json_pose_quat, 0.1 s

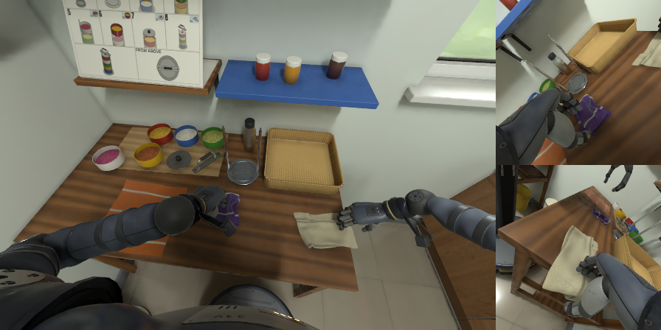R 421 -326 15, 0 1 -100, -1 100 1, 65, tips 15 6 124, 21 87 125, 4 87 125, -13 88 122, -28 90 109. L 355 134 153, 0 0 -100, -98 20 0, 42, tips 15 -18 125, 21 -75 126, 4 -76 126, -13 -76 122, -27 -78 110. Base. Head 8 52. Camera 123 11 696, 61 9 -79, 14 -99 0
{"right": {"position": [0.421, -0.326, 0.015], "rotation": [0.002, 0.004, -1.000, -0.003], "gripper": 0.065, "thumb": [0.015, 0.006, 0.124], "index": [0.021, 0.087, 0.125], "middle": [0.004, 0.087, 0.125], "ring": [-0.013, 0.088, 0.122], "little": [-0.028, 0.090, 0.109]}, "left": {"position": [0.355, 0.134, 0.153], "rotation": [0.001, -0.633, 0.774, -0.001], "gripper": 0.042, "thumb": [0.015, -0.018, 0.125], "index": [0.021, -0.075, 0.126], "middle": [0.004, -0.076, 0.126], "ring": [-0.013, -0.076, 0.122], "little": [-0.027, -0.078, 0.110]}, "base": [0.000, 0.000, 0.000], "head": [0.140, 0.908]}

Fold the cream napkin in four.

{"right": {"position": [0.420, -0.333, 0.013], "rotation": [0.003, 0.004, -1.000, -0.007], "gripper": 0.070, "thumb": [0.015, 0.004, 0.124], "index": [0.021, 0.090, 0.125], "middle": [0.004, 0.089, 0.126], "ring": [-0.013, 0.091, 0.122], "little": [-0.028, 0.093, 0.108]}, "left": {"position": [0.356, 0.133, 0.152], "index": [0.021, -0.076, 0.125]}, "head": [0.142, 0.908]}
